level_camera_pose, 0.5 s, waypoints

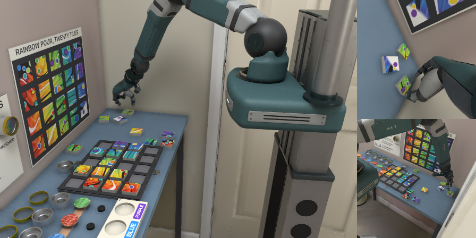R -229 529 1330, 16 90 40, -98 9 17, 32, tips 15 14 124, 15 79 125, 6 43 74. Base. Camera 593, 1 41 91, 100 -2 0
R443632582516590540402509517032t500500500i500500500m500500500 B500500500

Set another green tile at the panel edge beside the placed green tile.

R443638588511591540404500527032i500499500m500500499
